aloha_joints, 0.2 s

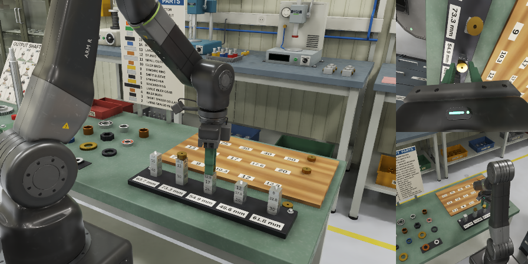R joints 16 29 105 0 46 -124, 418 -170 78, 0 0 -100, 95 32 0, 32. Torso joints 381. Base. Camera -263 -513 468, 81 45 -37, 50 -87 2
[0.277, 0.512, 1.830, -0.003, 0.803, -2.170, 0.29, 0.381, 0.000, 0.000, 0.000]

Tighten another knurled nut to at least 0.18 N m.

[0.277, 0.512, 1.829, -0.003, 0.803, -2.214, 0.01, 0.381, 0.000, 0.000, 0.000]
